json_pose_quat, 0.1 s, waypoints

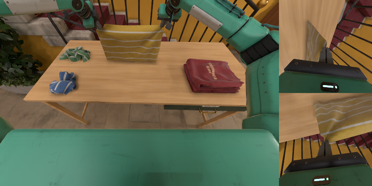R 783 -139 1127, 64 12 -76, -4 99 12, 2. L 779 249 1115, 63 -14 -76, 77 4 63, 2. Base. Head 0 57. Camera 125 1 1382, 54 0 -84, 0 -100 0
{"right": {"position": [0.783, -0.139, 1.127], "rotation": [0.338, -0.001, 0.939, 0.062], "gripper": 0.002}, "left": {"position": [0.779, 0.249, 1.115], "rotation": [0.288, 0.666, 0.662, 0.188], "gripper": 0.002}, "base": [0.000, 0.000, 0.000], "head": [0.002, 1.001]}

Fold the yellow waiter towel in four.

{"right": {"position": [0.753, -0.139, 1.087], "rotation": [0.333, 0.001, 0.941, 0.062], "gripper": 0.000}, "left": {"position": [0.749, 0.249, 1.075], "rotation": [0.285, 0.667, 0.663, 0.185]}, "head": [0.006, 0.984]}
